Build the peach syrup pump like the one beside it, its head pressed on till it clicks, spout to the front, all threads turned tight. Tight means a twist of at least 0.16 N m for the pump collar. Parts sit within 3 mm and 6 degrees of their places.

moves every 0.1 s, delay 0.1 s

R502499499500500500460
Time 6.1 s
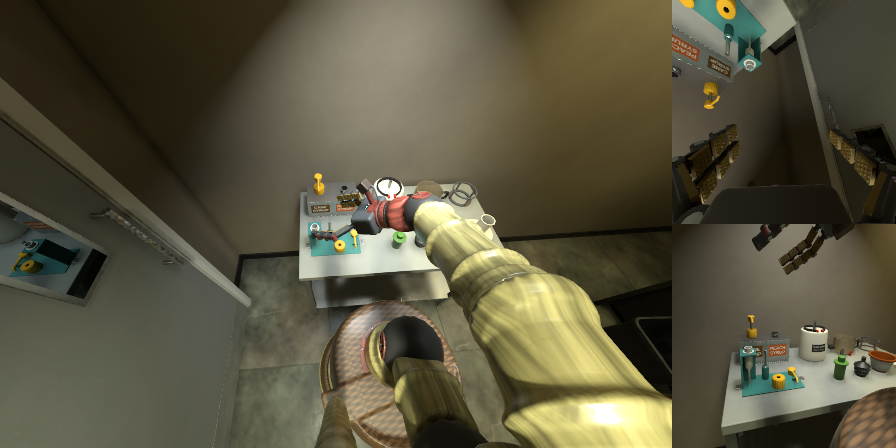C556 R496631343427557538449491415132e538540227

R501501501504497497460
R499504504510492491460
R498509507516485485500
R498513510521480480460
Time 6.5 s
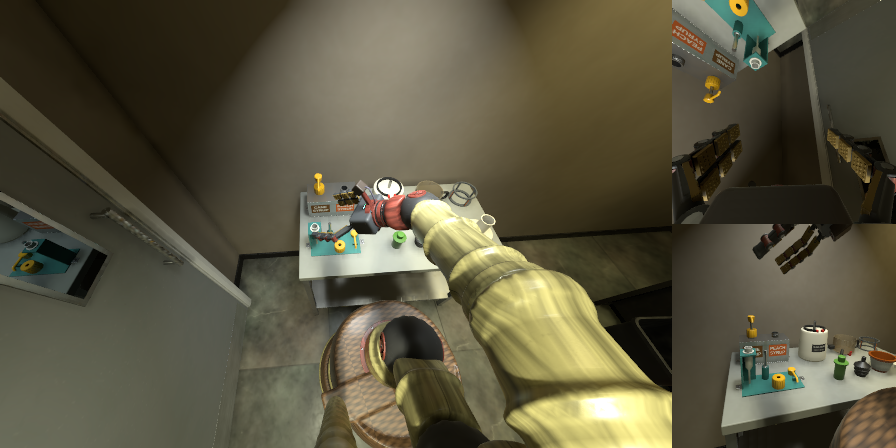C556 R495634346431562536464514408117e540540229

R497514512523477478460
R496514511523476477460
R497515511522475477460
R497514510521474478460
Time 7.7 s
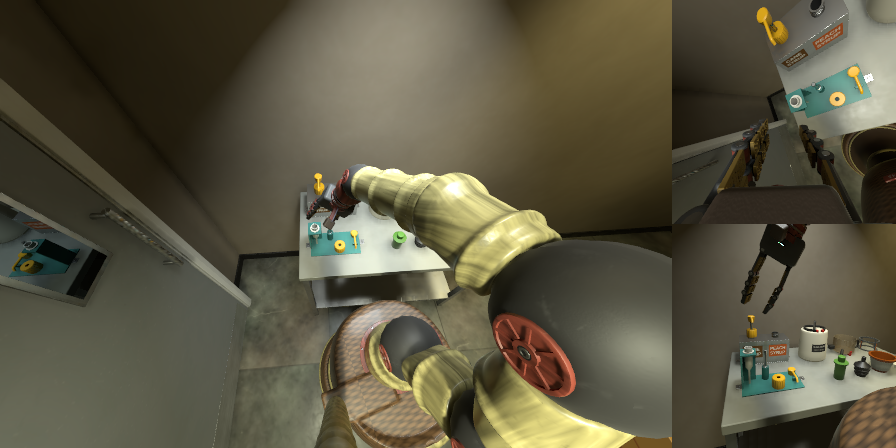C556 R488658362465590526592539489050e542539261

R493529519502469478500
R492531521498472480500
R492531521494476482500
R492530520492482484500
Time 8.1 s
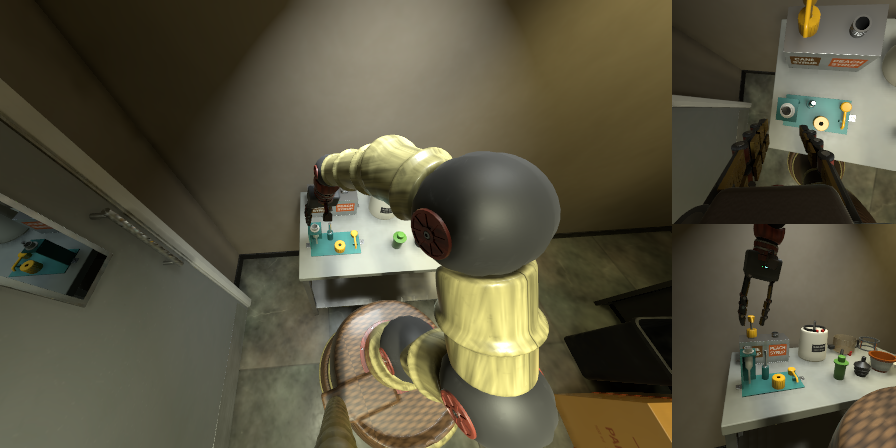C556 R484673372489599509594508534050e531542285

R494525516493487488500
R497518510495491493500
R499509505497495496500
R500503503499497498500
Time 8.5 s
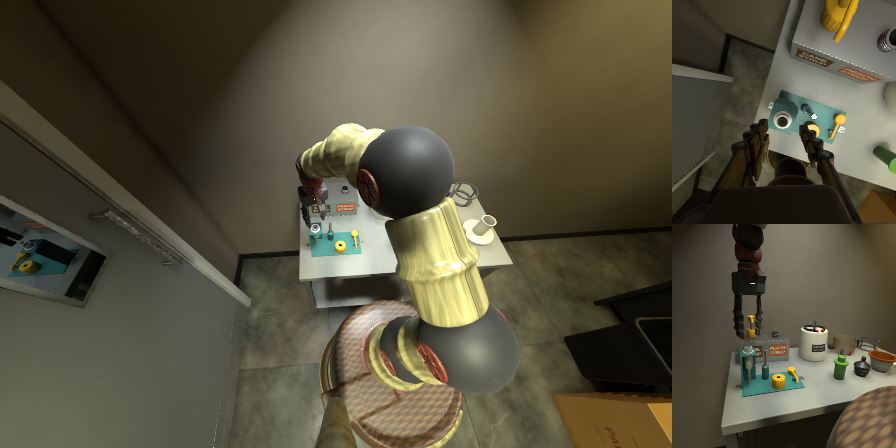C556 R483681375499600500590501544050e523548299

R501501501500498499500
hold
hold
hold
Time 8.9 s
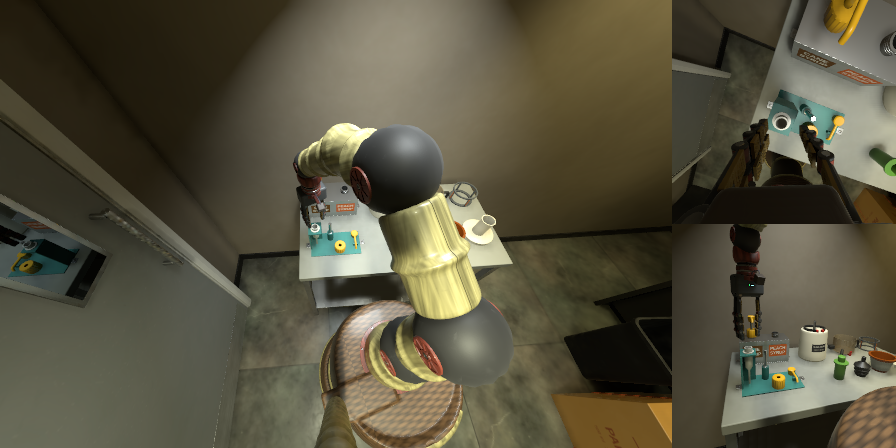C556 R482681376500600500589500546050e522549301

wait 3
R502498499
R502497499
R502497499
hold
hold
R499510499499500500492
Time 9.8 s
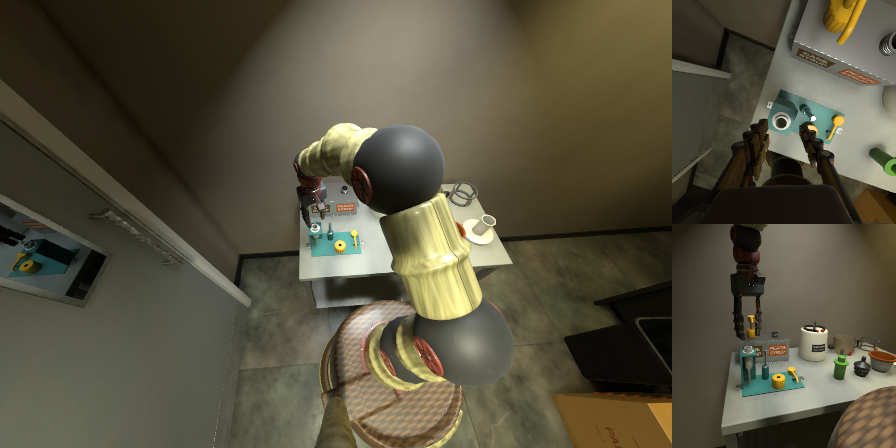C556 R483681376500600500589500546050e522549301

R498521498
R499524498499500499500
R500517499
R501511498
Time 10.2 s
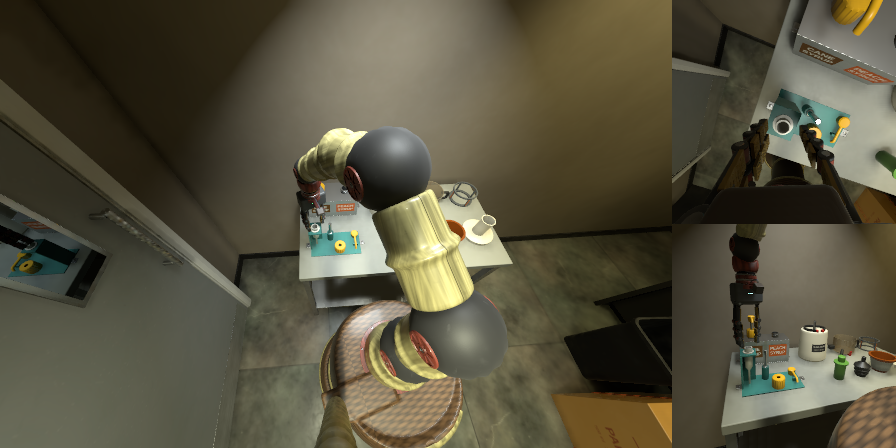C556 R482690376501600499589500546048e519553305

R501505498
R501501499
hold
R501499500500500500460
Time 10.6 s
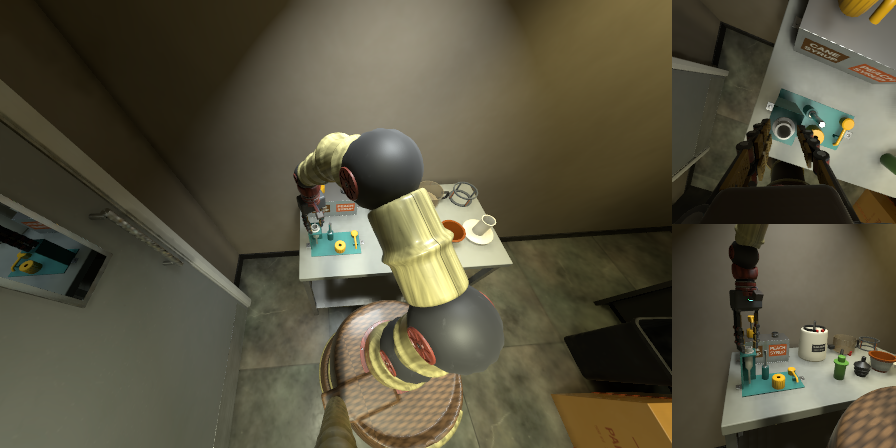C556 R482692376501600499589500546042e518554306

R501499500500500500460
R501499499500500500461
hold
R502498499
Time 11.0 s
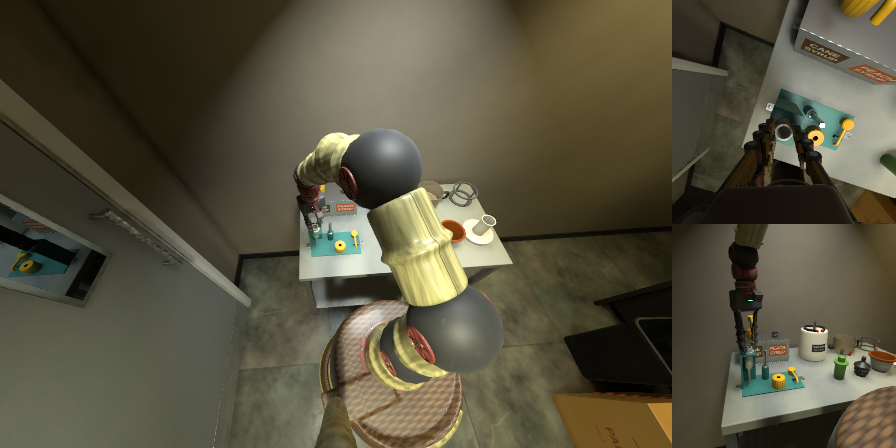C556 R482692376501600499589500546026e518554306

hold
hold
hold
hold
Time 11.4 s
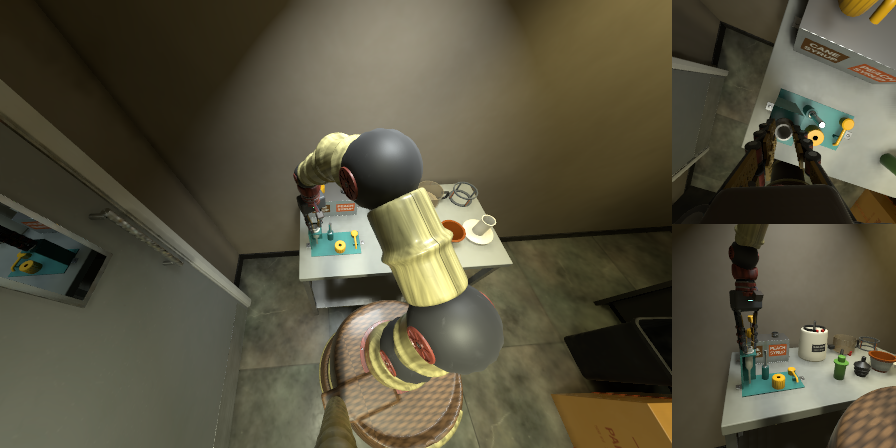C556 R482692376501600499589500546026e518554306

hold
R501487499
R501474499
R501460499
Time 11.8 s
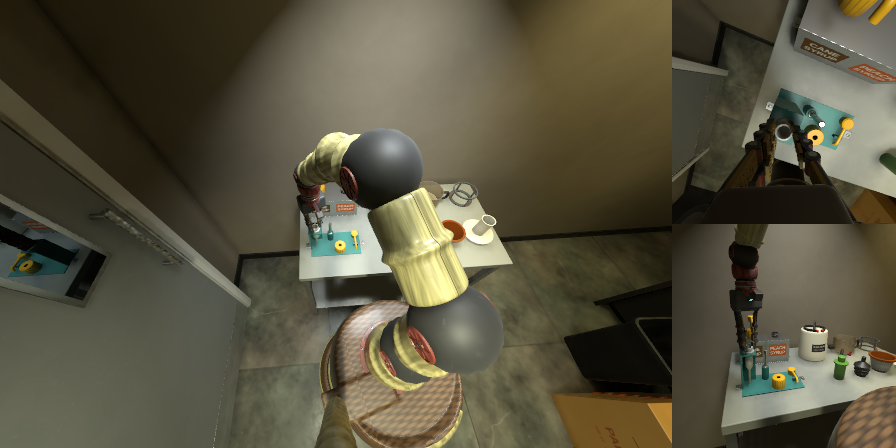C556 R482689376501600499589500546025e520551303

R502453499
R502447499e510487484
R502446500e509488485
R505447505499501500500e508489490
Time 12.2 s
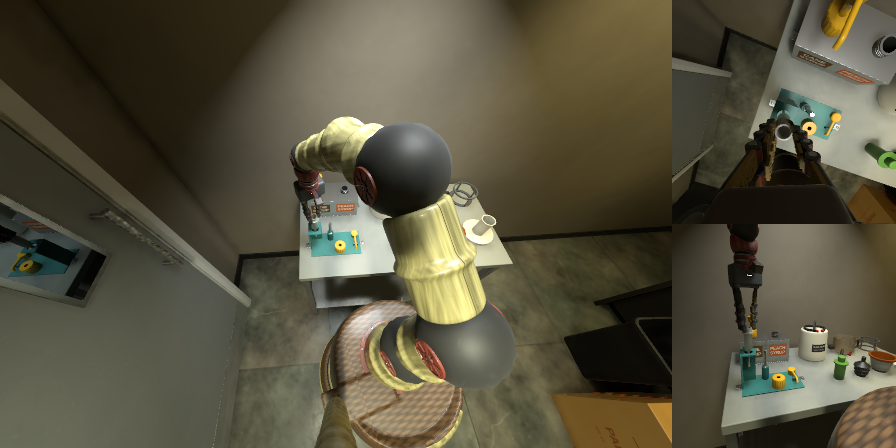C556 R482666376501600499589500546025e524544295

R510453514499503500500e506493498
R520471527499506500500
R528488539500508500500
R531497545500509500500
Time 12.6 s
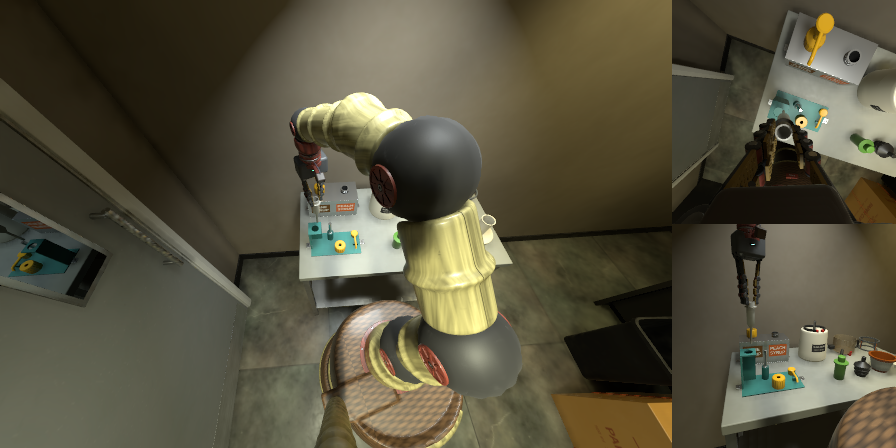C556 R487652385500600498592500540025e527543299

R532498545501509500500
R532498543501509499500
R532498542501508499500
R531499544501508500500
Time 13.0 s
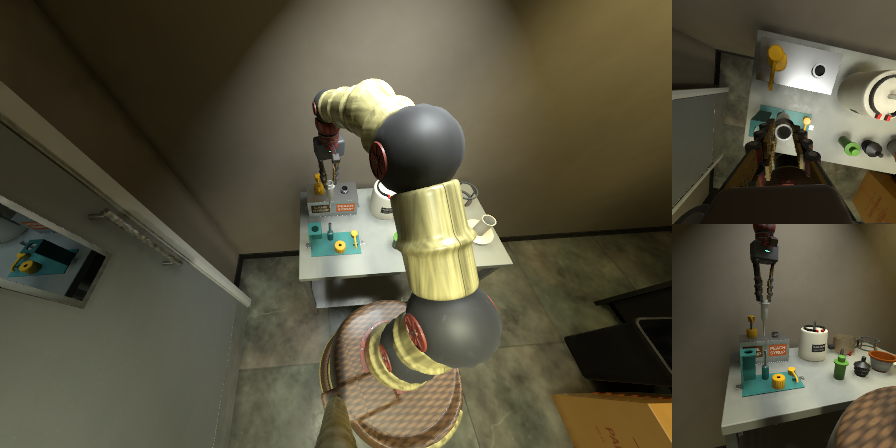C556 R501652403500600497596500527025e529548311

R529501545501507500500
R524503544501506499500
R518505541501504499500
R511505531502503500500
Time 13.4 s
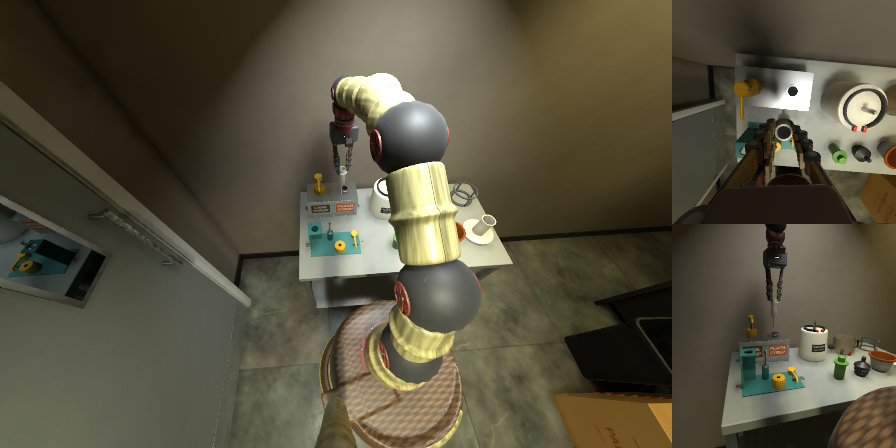C557 R512654423500600497598500518025e530556326

R506503520
R503500511501501500500
R502499505
hold
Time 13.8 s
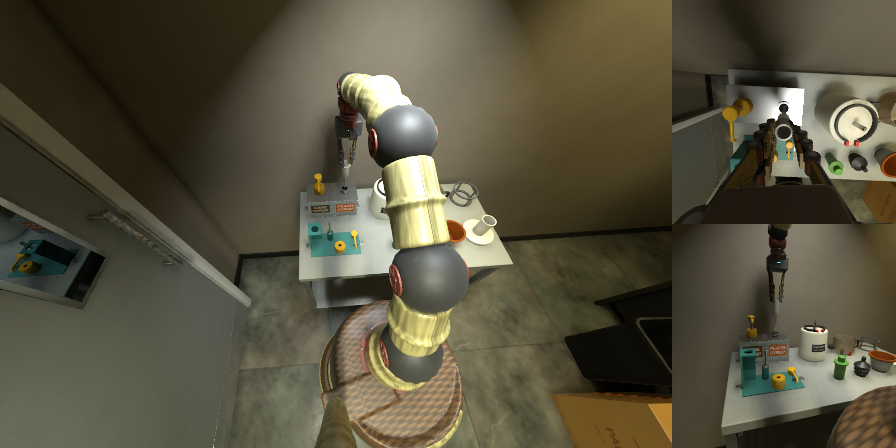C557 R514655431500600498599500515025e531560331

R500499500
hold
hold
hold
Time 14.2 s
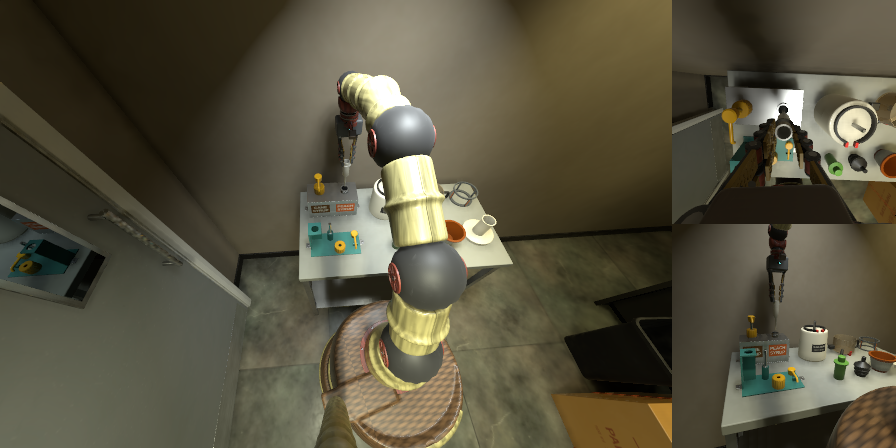C557 R514656432500600498599500515025e531560331

hold
hold
R500499498
hold
R500498498
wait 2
R500511499
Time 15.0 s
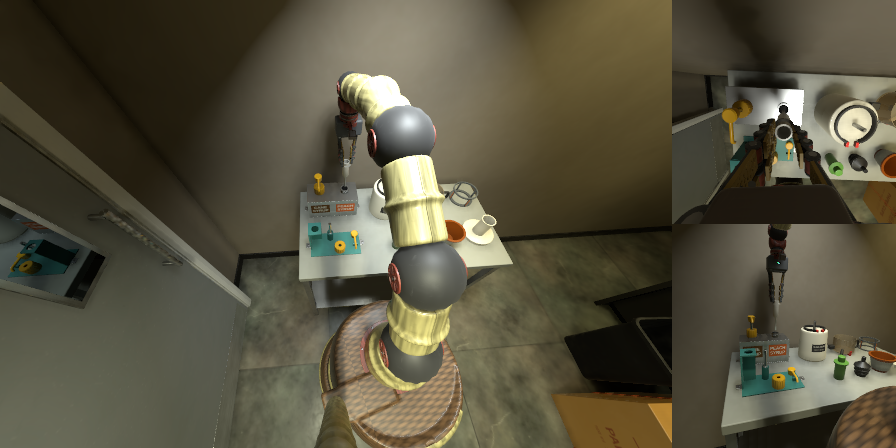C557 R514656431500600498599500515025e531560331

R500523499
R500530499
R500528500
R500526498
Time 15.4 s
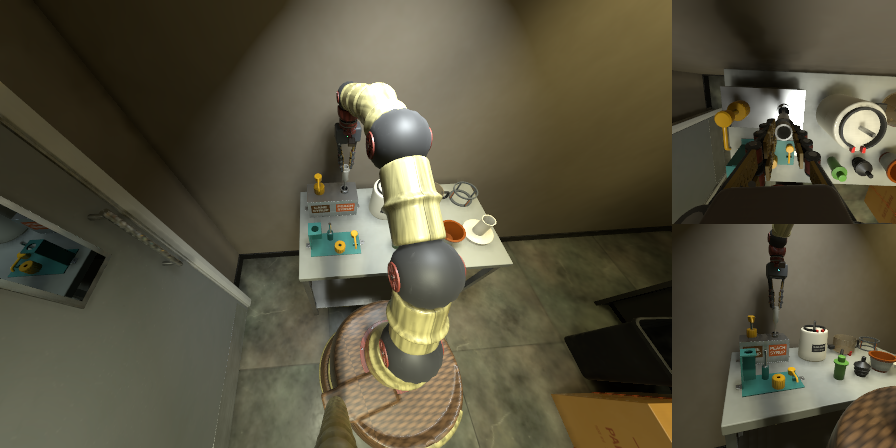C557 R514666432500600498599500515025e530564334

R500523498501499500500
R500522498
R501525498
R501528499
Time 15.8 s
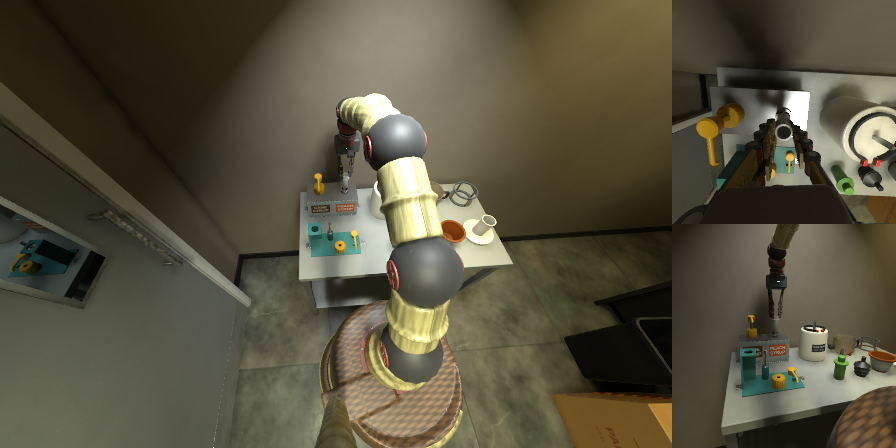C557 R514677431500600498599500516025e530568336

R501528500
R500523499
R500517499
R500510498
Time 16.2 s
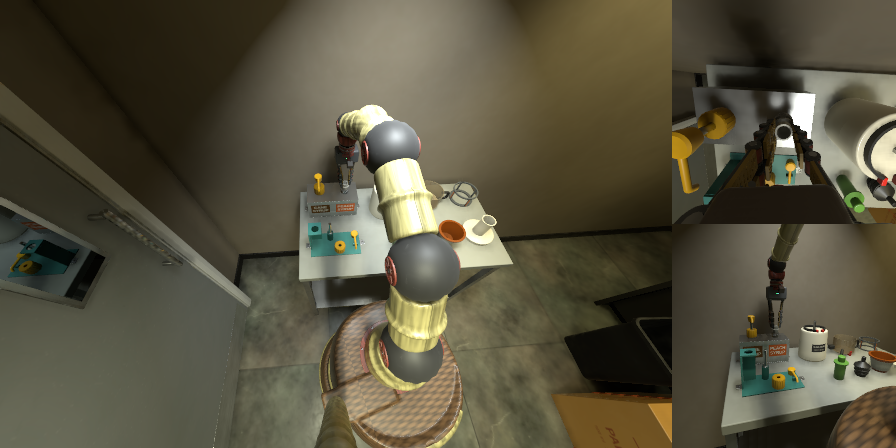C557 R514689431500600498599500516025e530572339

R501505498
R501501499
hold
hold
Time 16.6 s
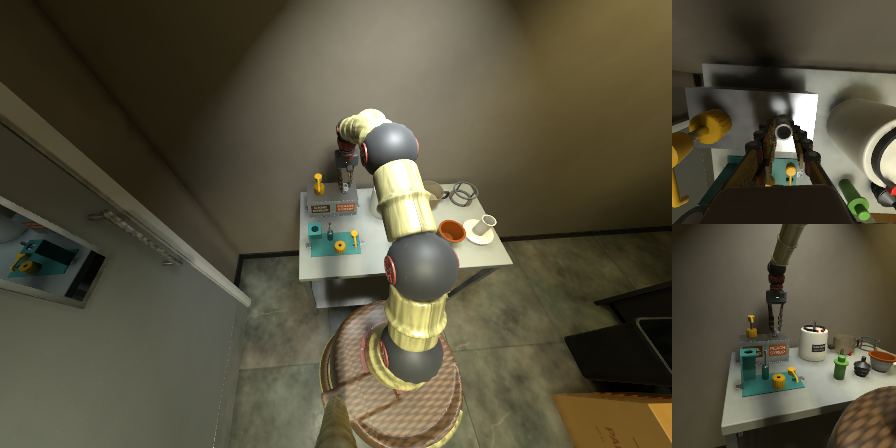C557 R514692432500600499599500516025e530573340

R500499499
hold
hold
hold
R501499499500500500512
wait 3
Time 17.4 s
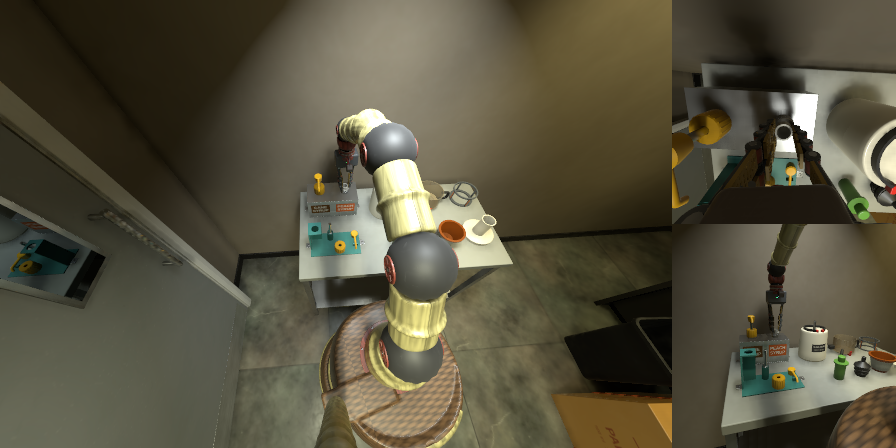C557 R514692432500600498599500516026e529573340

hold
hold
hold
hold
R500493498501500500488
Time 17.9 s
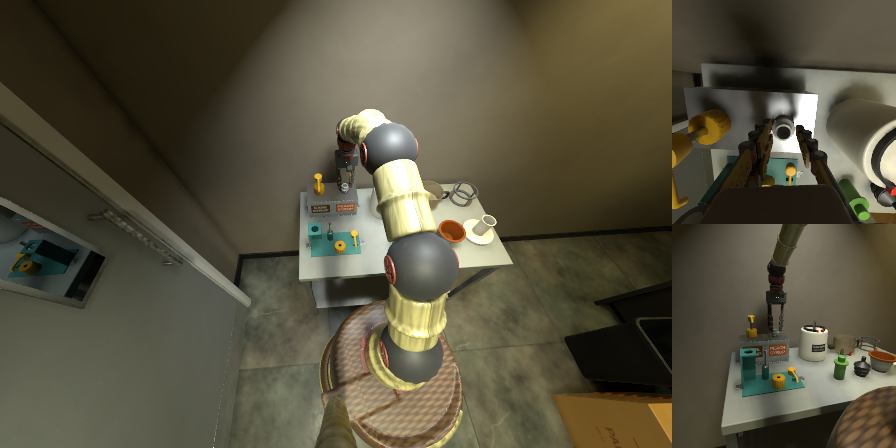C557 R514692431500600498599500516038e529573340

R500482496
R498474489504500501500
R493477473510498502500
R490483458515497503500
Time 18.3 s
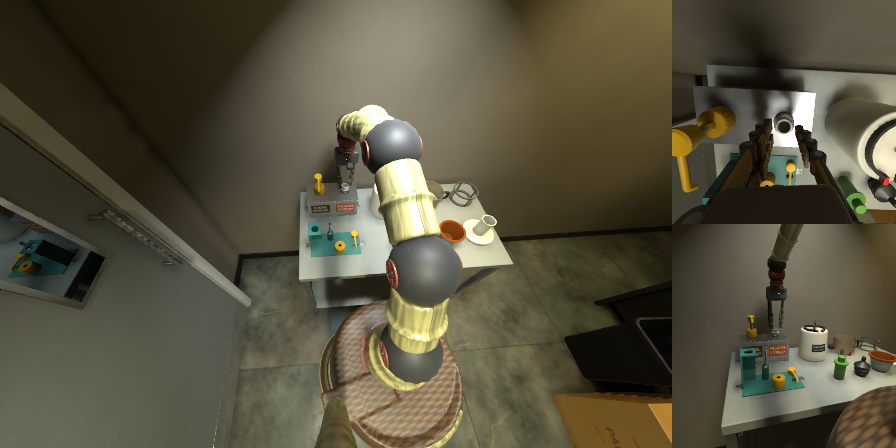C557 R513685428499600504599500516030e530563329

R488488450517496503500
R488492450517496504500
R487498451516496504500
R487503451516495504500
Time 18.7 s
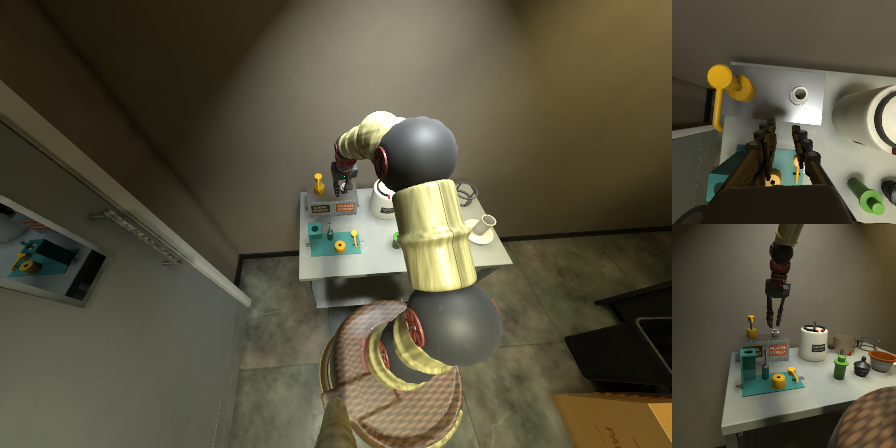C556 R508681408494595529598500522026e532550303

R487508449516494505500
R488513450514494505500
R490521456511495504500
R491526465507496503500
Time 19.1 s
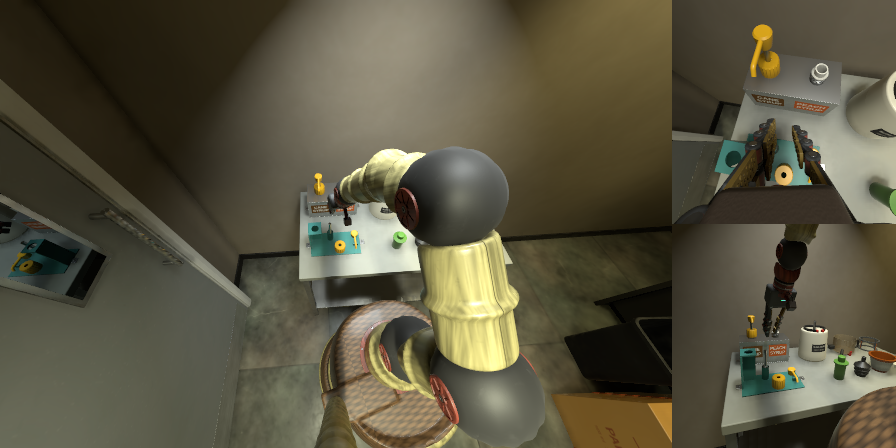C556 R502686387484585550595500530026e534548286

R493524477503497501500
R495517487
R498510493
R499505495
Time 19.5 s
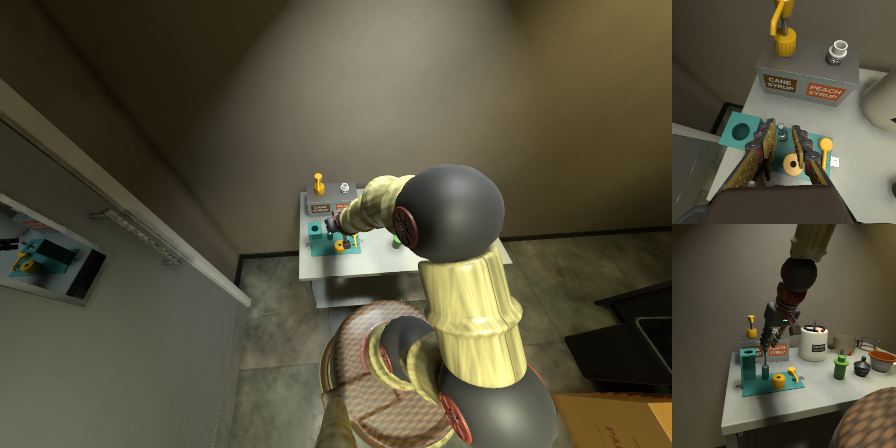C556 R499695378482583553594500533026e532551287

hold
hold
hold
hold
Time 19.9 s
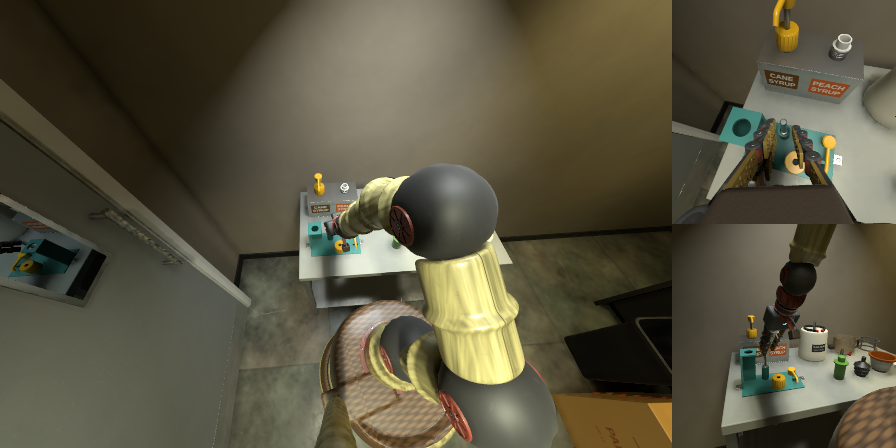C556 R499696378481583553594500533026e532551287

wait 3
R502498500
hold
hold
R500507505
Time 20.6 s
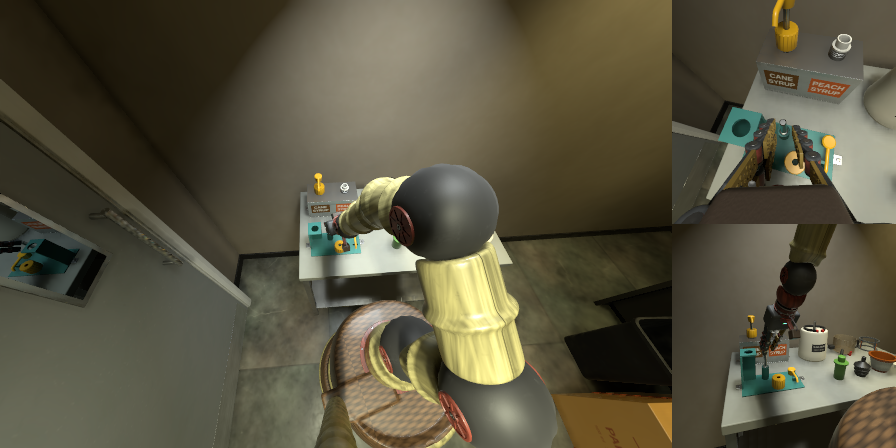C556 R499696378481583553594500533026e532551287

R498516510
R497518511
R497514510
R499508505
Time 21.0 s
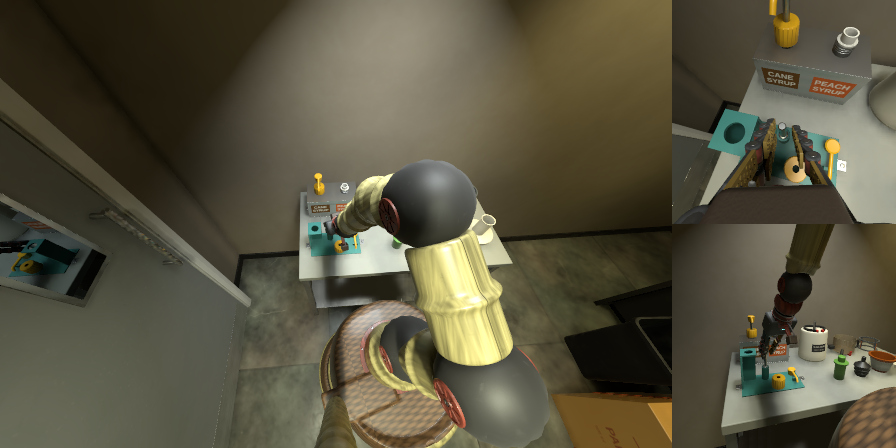C556 R498703382482583553594500533026e530556295

R501504501
R501500500
hold
hold
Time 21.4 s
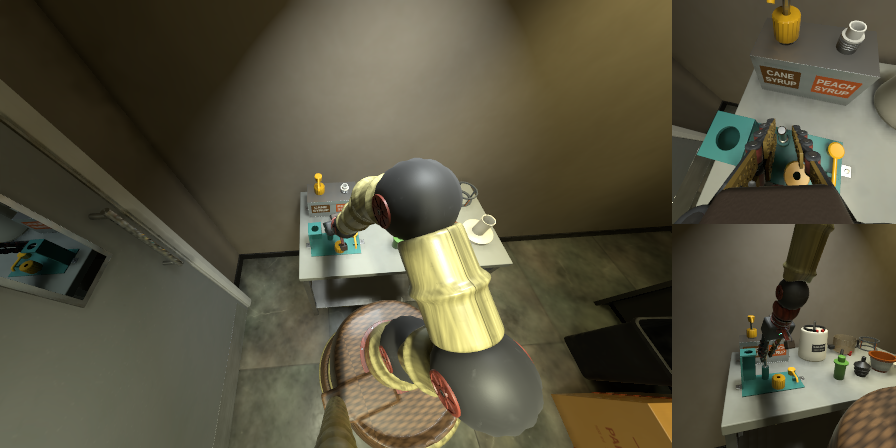C556 R497705383481583553594500533026e529557297

R501498500500500500474
R501499500
hold
hold
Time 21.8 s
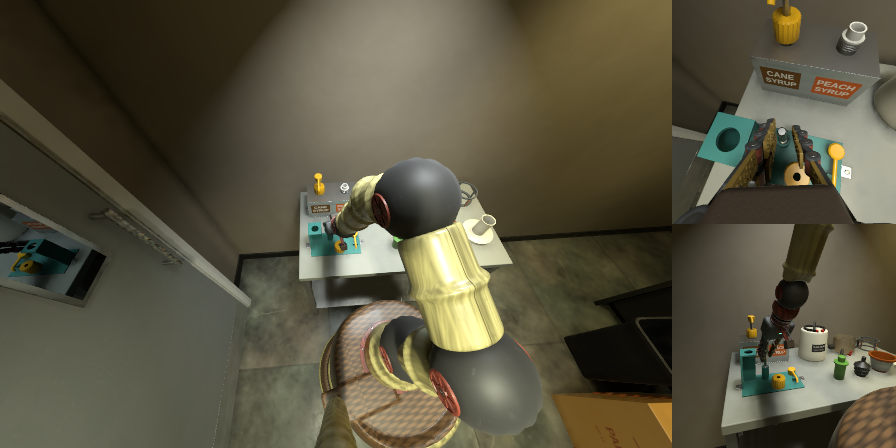C556 R497706383482583553594500533026e529557297

hold
hold
hold
hold
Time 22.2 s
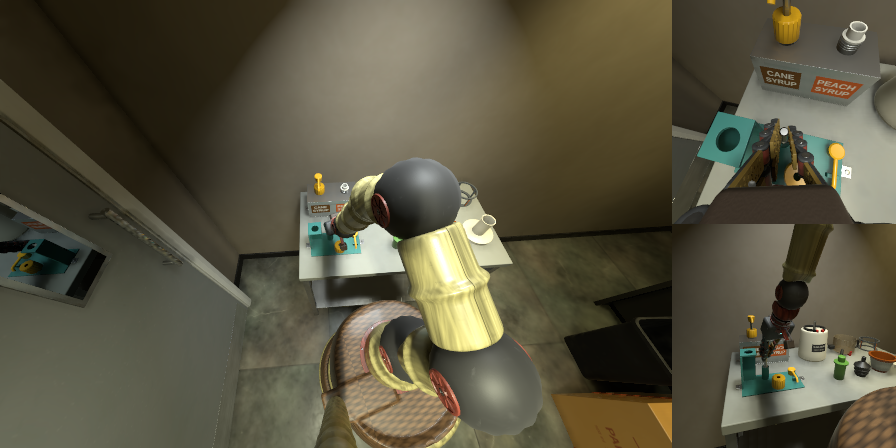C556 R497705383482583553594500533012e529557297

hold
hold
hold
hold
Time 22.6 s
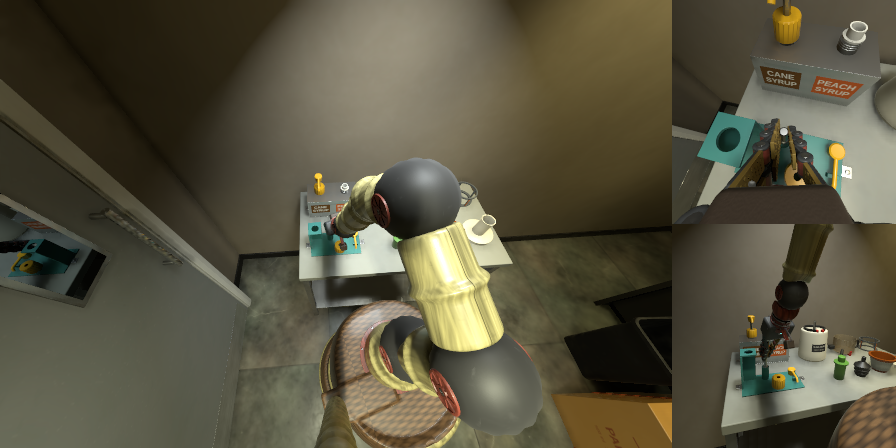C556 R497705383481583553594500533011e529558297

R502485500
R502470500
R502460499
R502458498
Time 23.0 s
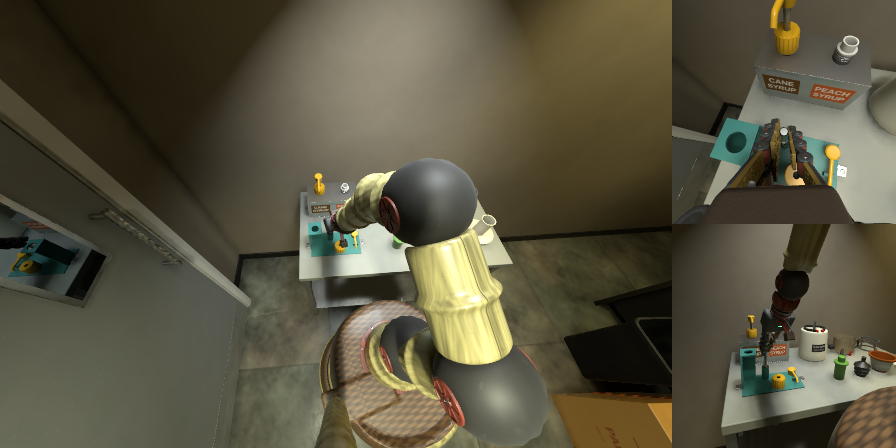C556 R497695383481583553594500533011e531552290

R502454500
R502449502
R505451511500502500500
R513461527500504500500
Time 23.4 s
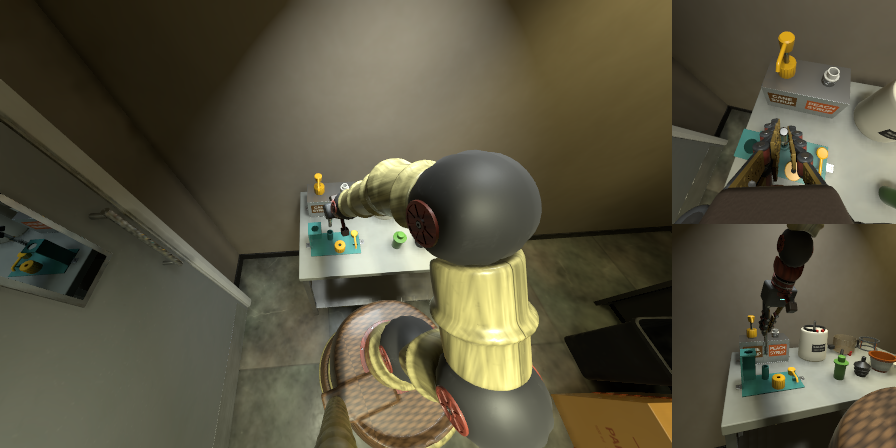C556 R498675385481583553594500533011e535541281

R519472541500506500500
R521479549500507500500
R523484550500507500500
R523485550501507500500
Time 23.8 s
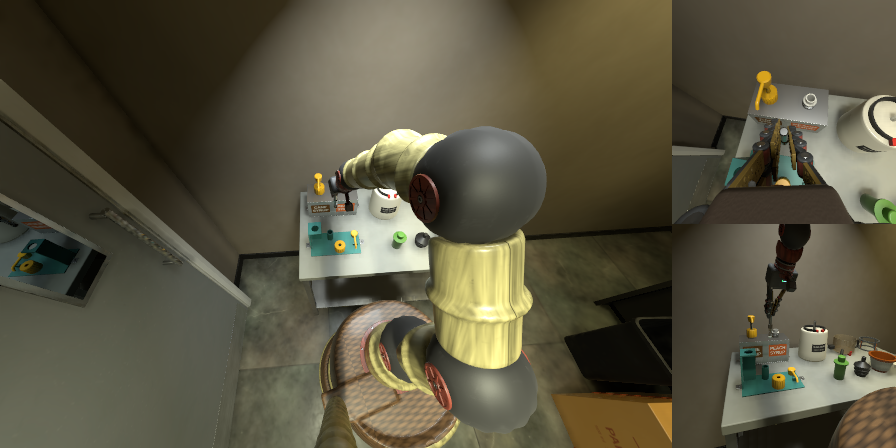C556 R506666405486583553597501524011e535541289

R521488549502506500500
R517494548501505499500
R513499542
R508501531501502500500
